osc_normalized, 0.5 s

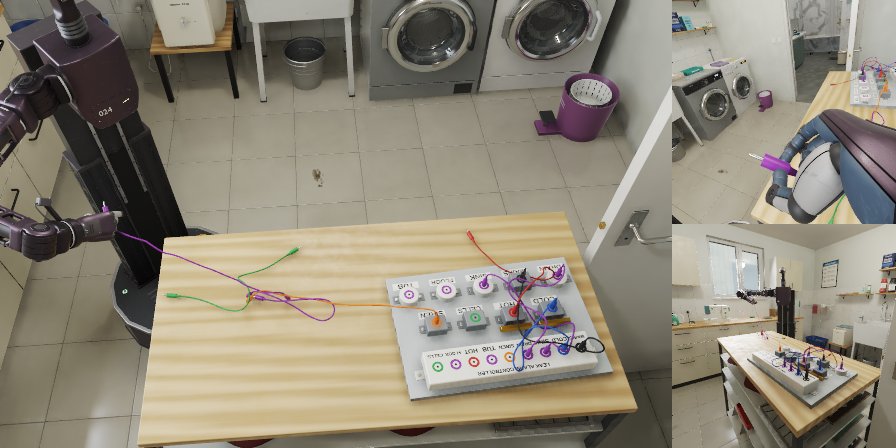R 417 -202 314, -62 41 -67, 55 83 0, 2, tips 15 28 90, 16 47 92, 6 38 52, -9 36 47, -18 35 42. Base. Camera 1456 -396 1427, -46 40 -79, 68 73 -3

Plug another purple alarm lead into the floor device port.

[-0.003, 0.002, 0.069, 0.000, 0.000, 0.000, 1.00, 0.001, 0.046, -0.026, 0.011, -0.043, -0.031, 0.000, 0.000, 0.000, 0.000, 0.000, 0.000, 0.000, 0.000, 0.000, 0.000, 0.000, 0.000]
